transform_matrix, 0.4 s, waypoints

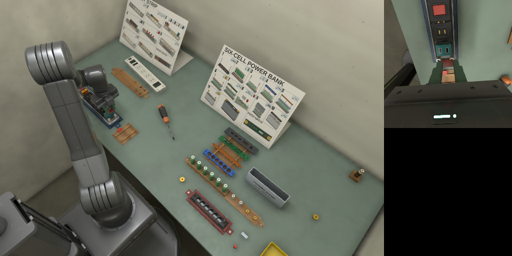R 329 370 906, 1 -1 -100, 100 0 1, 23. Base. Camera 31 -435 1944, 39 38 -84, 70 -72 1
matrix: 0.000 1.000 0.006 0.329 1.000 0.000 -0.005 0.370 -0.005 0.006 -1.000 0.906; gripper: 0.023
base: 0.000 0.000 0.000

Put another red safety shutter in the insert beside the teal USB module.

matrix: 0.000 1.000 0.004 0.322 1.000 0.000 -0.001 0.430 -0.001 0.004 -1.000 0.904; gripper: 0.013
